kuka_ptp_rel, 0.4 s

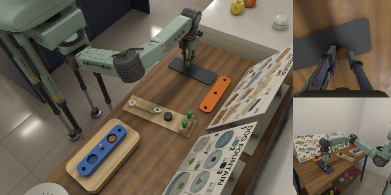R joints 8 109 -89 97 -71 89 15, 609 348 883, 0 0 -100, -96 28 0, 27. Torso joints 588. Base. Camera 993 -408 1689, -41 45 -80, 80 59 -8

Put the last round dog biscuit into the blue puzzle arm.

PTP_REL {A1 3.18, A2 3.32, A3 4.05, A4 0.01, A5 3.81, A6 3.23, A7 0.31}
GRIP(23.5)
